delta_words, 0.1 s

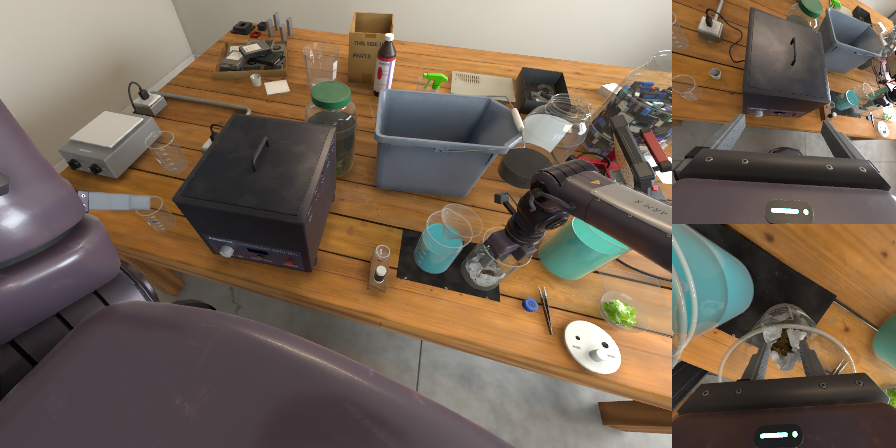R 405 632 330, 0 100 0, 94 0 33, 44. L -325 310 257, 40 73 55, 92 -29 -28, 110. Base. Camera 728, 0 82 57, 100 0 0

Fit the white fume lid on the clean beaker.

R up 19 tipaway 2 tipleft 1 L right 0 B500500500
